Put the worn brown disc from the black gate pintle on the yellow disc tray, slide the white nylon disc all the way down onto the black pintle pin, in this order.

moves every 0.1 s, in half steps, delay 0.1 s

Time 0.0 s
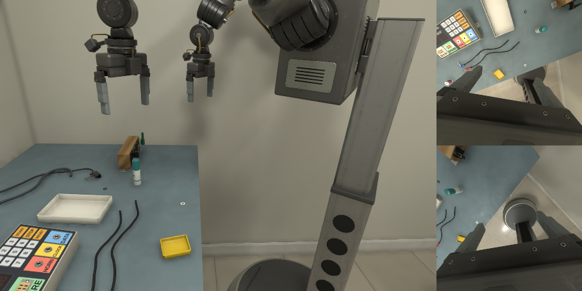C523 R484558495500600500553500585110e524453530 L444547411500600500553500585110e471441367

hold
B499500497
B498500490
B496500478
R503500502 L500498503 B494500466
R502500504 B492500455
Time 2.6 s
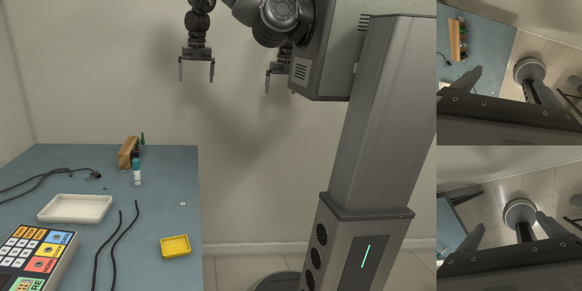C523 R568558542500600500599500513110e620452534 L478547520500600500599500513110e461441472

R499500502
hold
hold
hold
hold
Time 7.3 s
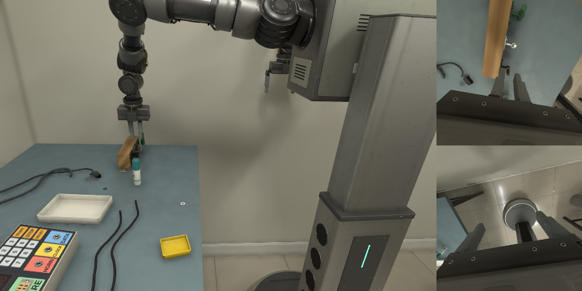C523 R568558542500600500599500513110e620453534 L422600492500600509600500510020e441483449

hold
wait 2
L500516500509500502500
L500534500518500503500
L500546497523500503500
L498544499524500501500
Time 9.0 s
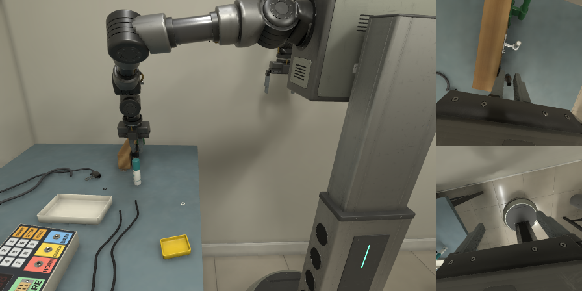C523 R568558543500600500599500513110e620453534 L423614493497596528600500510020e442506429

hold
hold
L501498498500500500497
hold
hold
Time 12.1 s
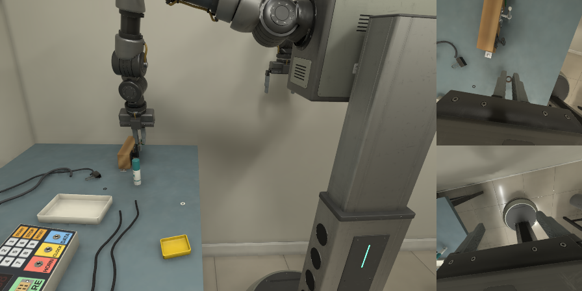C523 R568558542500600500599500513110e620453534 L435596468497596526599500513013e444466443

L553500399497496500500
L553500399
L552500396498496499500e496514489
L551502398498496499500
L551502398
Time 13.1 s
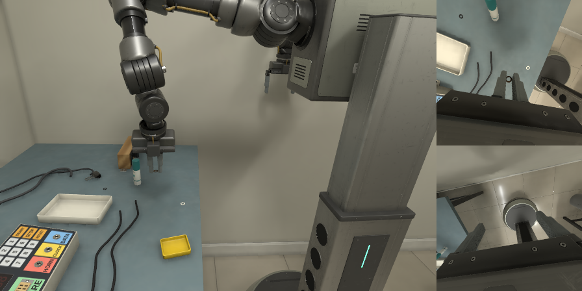C523 R568558542500600500599500513110e620453534 L460596417496597522598500519013e441481433

L552502396
L553502399497496500500
L551506401
L550516402497496500500
L542540419
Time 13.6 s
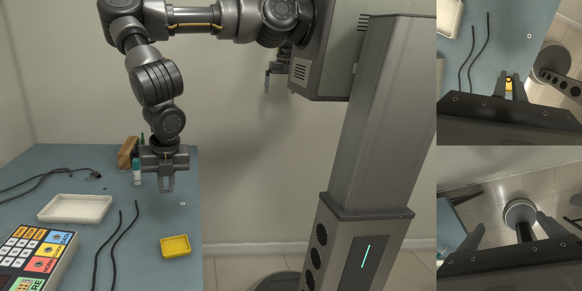C523 R568558542500600500599500513110e620453534 L472598392496598521598499522013e443501419

L531564440e529568439
L518580463e527554452
L511584476e524544463
L507572488
L505552491
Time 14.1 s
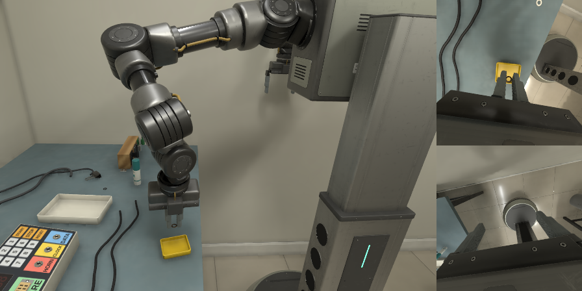C523 R568558542500600500599500513110e620452534 L477615382496598521597500522013e450515407

L504528495
hold
L500500500
hold
hold
hold
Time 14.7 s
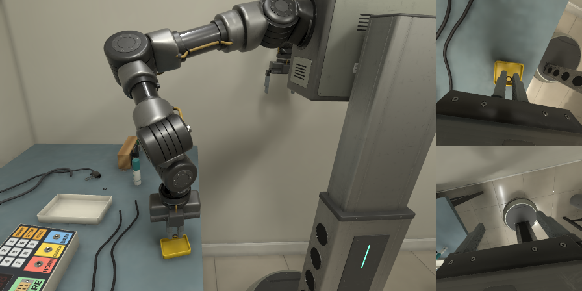C523 R568558542500600500599500513110e620453534 L478619381495598520597500522013e450517407

L500518500
L500534500
L500542500
L500534500
L500522500
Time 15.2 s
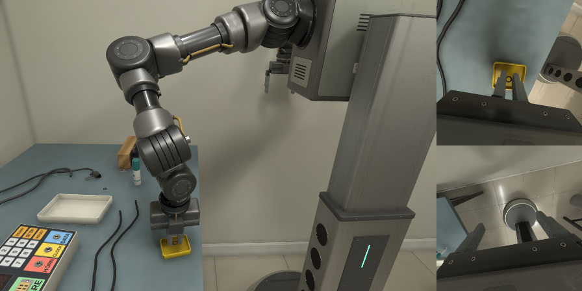C523 R568558542500600500599500513110e620452534 L477626381496598520597500522013e452521405

L502510501
L503504500
L503500500500500500510
L501500498500500500508
hold
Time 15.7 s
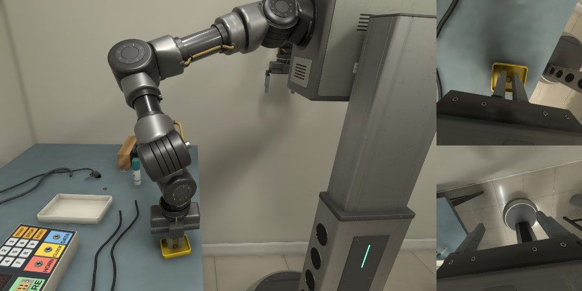C523 R568558542500600500599500513110e620452534 L478627381495598520597500522023e453522405

L500500500
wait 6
L500502500
hold
hold
L499480504
L499458512
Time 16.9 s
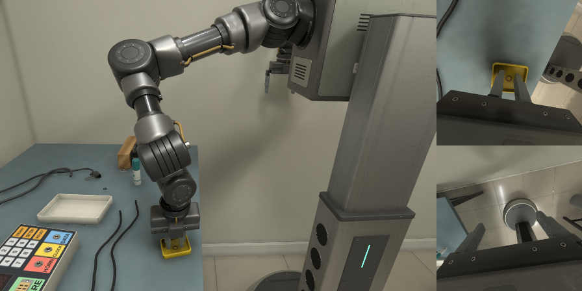C523 R568558542500600500599500513110e620453534 L478626382495598520597500522021e452521406

L499446534
L500450563497502500500
L498468587493508499500
L497484599488514499500
L495496605487516497500
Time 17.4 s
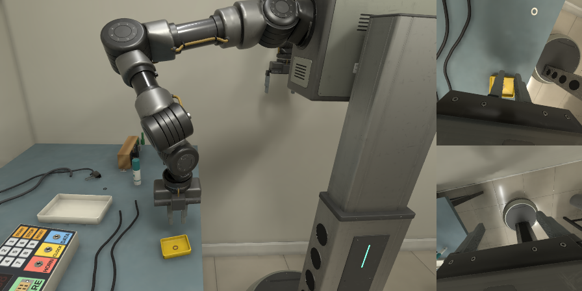C523 R568558542500600500599500513110e620452534 L477617397496599516598501518021e445508417

L496500603485516496500
L498502604485516496500
L497502602487516497500
L497508589490514497500
L497516573491510498500
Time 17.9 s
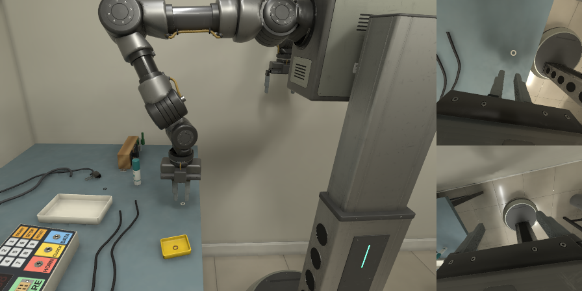C523 R568558542500600500599500513110e620452534 L476617422499600505600500504021e441495428

L497524553
L497528536
L501522516
hold
hold
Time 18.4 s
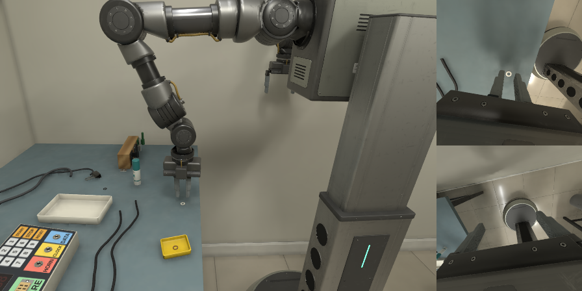C523 R568558542500600500599500513110e620452534 L476622430500600503600500502021e441498429

L500500500
hold
hold
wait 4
L501514498
L501528498
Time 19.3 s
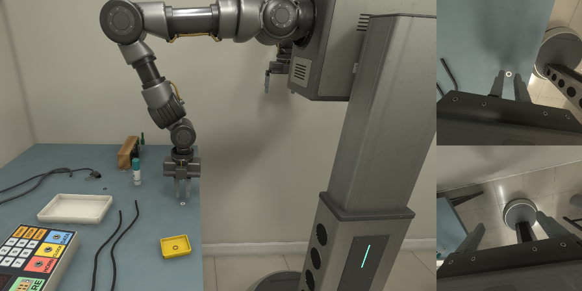C523 R568558542500600500599500513110e620452534 L476623430500600503600500502021e441499429

L503532500
L503524500
L503514500
L500508500
L500504500
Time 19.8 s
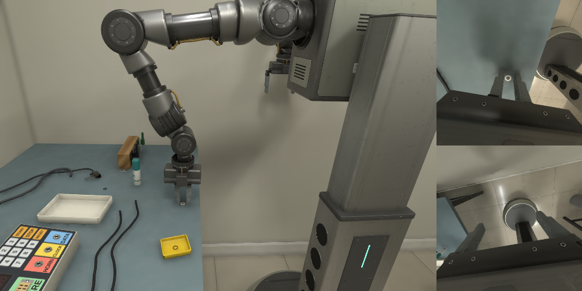C523 R568558542500600500599500513110e620452534 L476629430500600503600500502021e442504427

L500504500
hold
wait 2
L500502500500500500497
hold
hold
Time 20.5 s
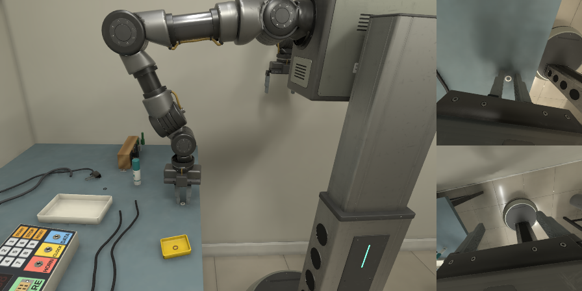C523 R568558542500600500599500513110e620453534 L476629430500600502600500502018e442504428

L500502500500500500497
hold
L500502500500500500497
hold
hold
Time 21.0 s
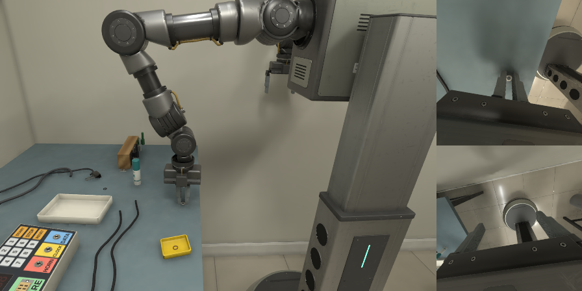C523 R568558542500600500599500513110e620453534 L476629430500600502600500502013e442504428

hold
hold
L500500500
L500498500500500500506
hold
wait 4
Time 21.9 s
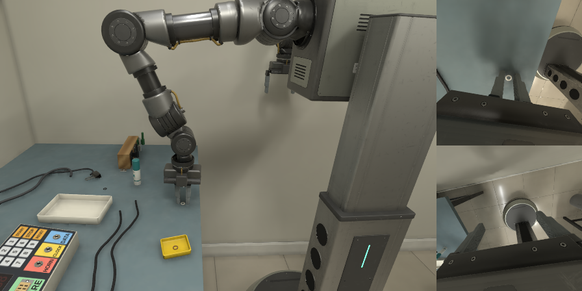C523 R568558542500600500599500513110e620452534 L476629430500600502600500502019e442504428

hold
hold
L502500501
L500500503
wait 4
L500502500
hold
hold
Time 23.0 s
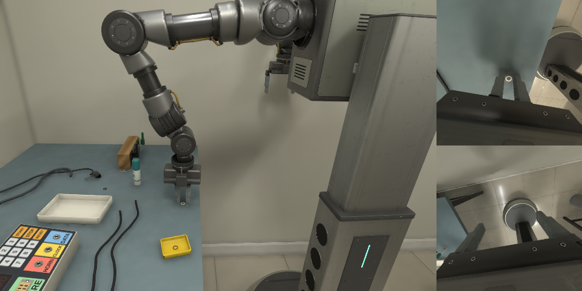C523 R568558542500600500599500513110e620452534 L476629430500600502600500502019e442504428

L503502500500500500497
hold
hold
L500502500500500500497
hold
L500502500502500501497
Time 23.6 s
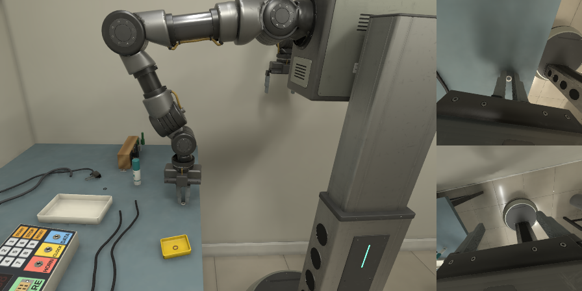C523 R568558542500600500599500513110e620453534 L477629430500600502600500502014e442504428

hold
hold
L500502500500500500496
L500502500500500500509
hold
hold
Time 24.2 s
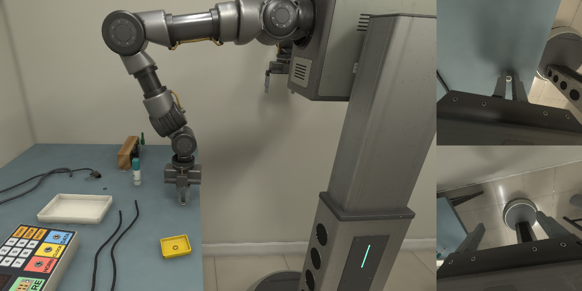C523 R568558542500600500599500513110e620453534 L476629430500600503600500502013e442504428

hold
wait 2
L501502498516500499500
L501500498530500500500
L500500497537500501500
L498500499540500501500
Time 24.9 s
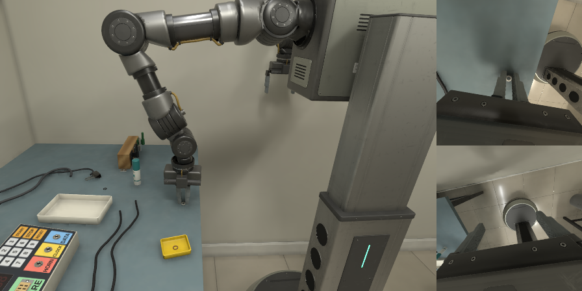C523 R568558543500600500599500513110e620453534 L477628430500599515600500502013e443507425

L498500499542500502500
L500500497539500502500
L501500498526500502500
L501498498
L498482506500500500500
